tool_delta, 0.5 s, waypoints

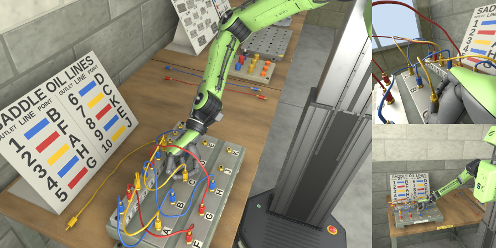R 13 637 502, 18 77 -62, -95 -2 -30, 3, tips 20 34 106, 18 58 108, 6 45 62, -11 43 55. Base. Camera 706, 2 65 76, 100 -3 0

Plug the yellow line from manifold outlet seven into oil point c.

R497500503500500501513t498492501i499511499m500498507r501498506 B500500500
